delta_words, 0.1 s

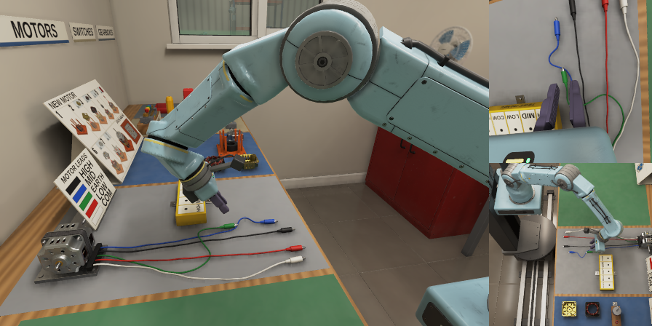R -45 349 488, 52 85 13, 22 1 -97, 18. Camera 1231, 0 44 90, 100 -1 0

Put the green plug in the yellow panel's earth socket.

R left 4 down 19 tipright 3
